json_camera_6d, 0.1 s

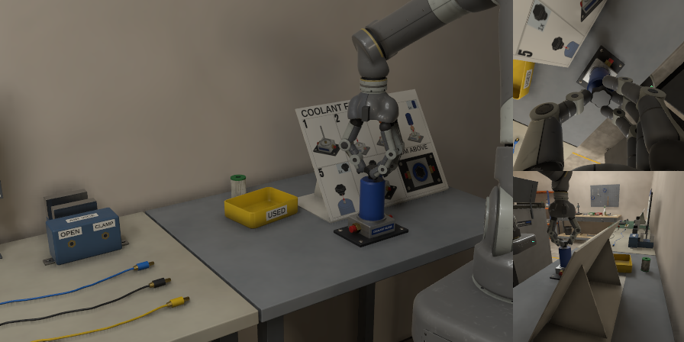R 266 -12 1408, 4 95 32, 90 11 -42, 33, tips 0 -25 174, 30 15 174, 0 32 178, -30 15 174. Camera 607, -3 -95 -31
{"arm": {"position": [0.266, -0.012, 1.408], "rotation": [0.435, -0.303, 0.848, 0.900, 0.109, -0.423], "gripper": 0.033, "thumb": [0.000, -0.025, 0.174], "index": [0.030, 0.015, 0.174], "middle": [0.000, 0.032, 0.178], "ring": [-0.030, 0.015, 0.174]}}

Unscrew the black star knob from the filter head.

{"arm": {"position": [0.267, -0.013, 1.407], "rotation": [0.095, -0.320, 0.943, 0.995, 0.002, -0.100], "gripper": 0.018, "thumb": [0.000, -0.007, 0.167], "index": [0.030, 0.014, 0.175], "middle": [0.000, 0.012, 0.174], "ring": [-0.030, 0.014, 0.175]}}
